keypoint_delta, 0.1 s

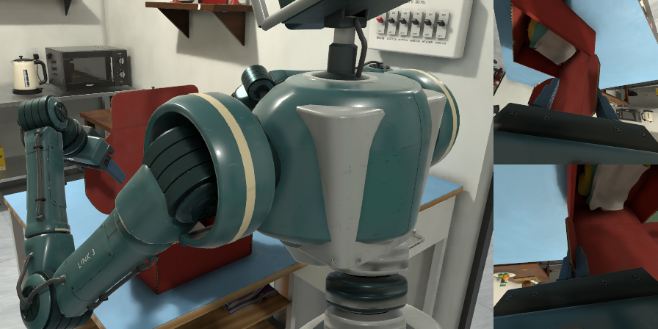R -69 339 1074, -47 83 29, -54 0 -84, 3. L -280 339 874, 26 72 64, -92 -1 38, 62. Base. Camera 570, 1 33 94, 100 -3 0

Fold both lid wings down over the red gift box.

R494500493511502508503502503 L498505498523493505510492497 B500500500
